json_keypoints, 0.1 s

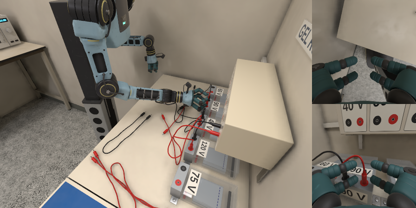R 531 -128 101, 100 -9 -2, -9 -100 0, 24, tips 19 -21 109, 19 20 109, -19 20 109, -19 -20 109. L 225 247 56, 14 -1 -99, -6 -100 0, 24, tips 19 20 109, 19 -20 109, -19 -20 109, -19 20 109. Base. Camera 312 -768 580, -6 78 -63, 100 7 -2
{"right": {"points": [411.4, -117.6, 103.2, 532.8, -106.1, 100.5, 528.9, -150.4, 100.5], "thumb": [18.6, -20.5, 109.1], "index": [18.6, 20.1, 109.1], "middle": [-18.6, 20.3, 109.0], "ring": [-18.6, -19.9, 109.4]}, "left": {"points": [208.5, 248.4, 175.3, 223.5, 225.1, 56.5, 226.1, 268.6, 56.3], "thumb": [18.6, 20.0, 108.9], "index": [18.6, -19.8, 108.8], "middle": [-18.6, -20.4, 109.0], "ring": [-18.6, 20.4, 109.2]}, "base": [0.0, 0.0, 0.000]}

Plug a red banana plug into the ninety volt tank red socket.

{"right": {"points": [359.2, -116.0, 117.2, 480.2, -100.4, 112.9, 477.8, -144.5, 112.9], "thumb": [18.6, -20.5, 109.9], "index": [18.6, 20.4, 108.7], "middle": [-18.6, 19.8, 109.2], "ring": [-18.6, -19.8, 109.5]}, "left": {"points": [207.9, 248.3, 175.2, 223.2, 225.0, 56.4, 225.8, 268.7, 56.3], "thumb": [18.5, 19.9, 108.8], "index": [18.6, -19.7, 108.9], "middle": [-18.6, -21.1, 109.3], "ring": [-18.6, 20.9, 108.9]}, "base": [0.1, 0.0, 0.000]}
